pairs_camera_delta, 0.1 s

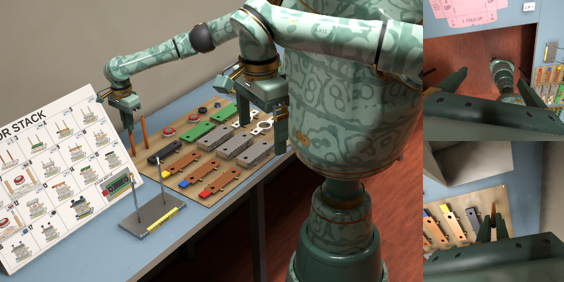R -279 -51 1861, 8 83 55, -75 -31 58, 12. L 92 -15 1013, 8 84 54, -47 -45 76, 110. Base. Camera 1068, -8 -84 -54

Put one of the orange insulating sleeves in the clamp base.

R: position x=+1 y=-33 z=-37 rotation rx=-0.1 ry=+0.1 rz=+0.0 grip=-4 | L: position x=+1 y=+0 z=+0 | base forward=+0 left=+0 turn_left=+0.0
